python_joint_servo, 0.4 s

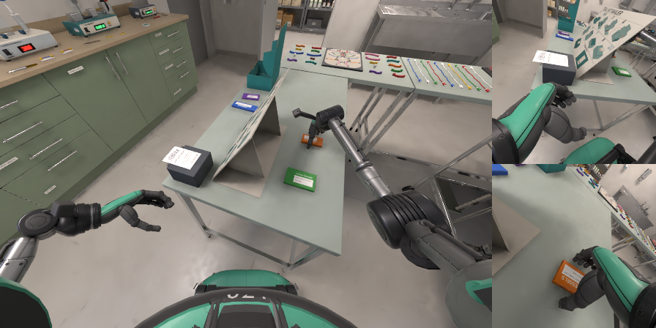R joints 47 20 -24 62 10 -64 35, 676 -288 794, 1 0 -100, 93 -36 1, 83, tips 15 -2 124, 21 96 126, 4 95 125, -12 96 122, -27 95 107. L joints -32 30 27 126 89 -68 1, 303 236 848, -18 -74 -64, -98 16 8, 57, tips 15 -10 124, 20 -83 125, 4 -83 125, -12 -83 122, -28 -85 109. Torso joints 254. Base. Head 0 45. Camera 129 0 1301, 62 0 -78, 0 -100 0
right.servo_j([0.825, 0.346, -0.417, 1.083, 0.169, -1.118, 0.613])
right.gripper.move(0.083)
right.move_thumb(0.015, -0.002, 0.124)
right.move_index(0.021, 0.096, 0.126)
right.move_middle(0.004, 0.095, 0.125)
right.move_ring(-0.012, 0.096, 0.122)
right.move_little(-0.027, 0.095, 0.107)
left.servo_j([-0.566, 0.517, 0.478, 2.200, 1.549, -1.184, 0.009])
left.gripper.move(0.057)
left.move_thumb(0.015, -0.010, 0.124)
left.move_index(0.020, -0.083, 0.125)
left.move_middle(0.004, -0.083, 0.125)
left.move_ring(-0.012, -0.083, 0.122)
left.move_little(-0.028, -0.085, 0.109)
torso.move(0.254)
base.move(0.000, 0.000, 0.000)
head.move(0.001, 0.787)

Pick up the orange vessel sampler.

right.servo_j([0.828, 0.344, -0.417, 1.073, 0.174, -1.119, 0.609])
right.gripper.move(0.070)
right.move_thumb(0.015, 0.006, 0.124)
right.move_index(0.021, 0.089, 0.125)
right.move_middle(0.004, 0.089, 0.125)
right.move_ring(-0.012, 0.089, 0.122)
right.move_little(-0.028, 0.086, 0.109)
left.servo_j([-0.565, 0.518, 0.477, 2.200, 1.548, -1.184, 0.011])
left.move_index(0.021, -0.083, 0.125)
